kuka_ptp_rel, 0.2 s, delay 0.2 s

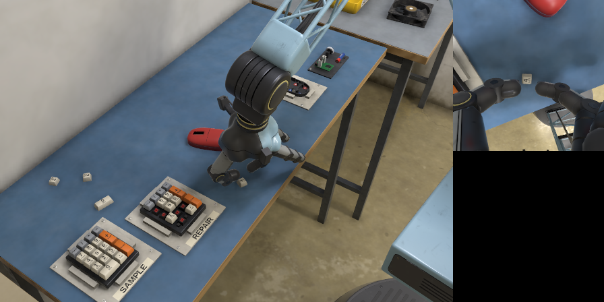R joints 29 47 77 131 -71 60 -160, 506 219 33, 15 -9 -98, -30 -95 4, 20, tips 0 -23 158, 30 125 157, 0 20 160, -30 125 157. Torso joints 432. Base. Camera 83 747 780, 47 -53 -71, -74 -67 1

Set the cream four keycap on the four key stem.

PTP_REL {A1 -0.74, A2 0.47, A3 -1.25, A4 0.09, A5 -1.08, A6 -0.53, A7 0.90}
GRIP(19.7)
